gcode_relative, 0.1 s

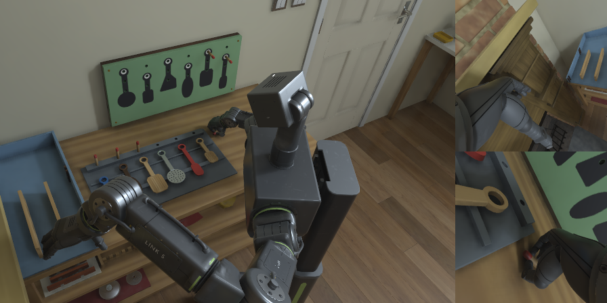R 189 -651 -2, -12 -17 -98, 80 -60 1, 2, tips 14 28 90, 16 49 91, 6 36 61, -8 34 54, -18 33 49. L 505 290 547, 0 0 -100, -100 0 0, 81, tips 13 10 103, 18 -89 104, 3 -90 105, -11 -90 102, -24 -88 86. Base. Camera 281 711 1276, -8 -70 -71, -99 1 10

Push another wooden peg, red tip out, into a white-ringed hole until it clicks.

T1 G91 G1 X0.4 Y-0.1 Z0.5 A0.0 B0.0 C0.0 S0.0
T1 M100 (index) 0.1 -1.1 0.3
T1 M100 (middle) 0.0 0.0 -1.3
T1 M100 (ring) 0.0 0.0 -1.3
T1 M100 (little) 0.0 -0.1 -0.9
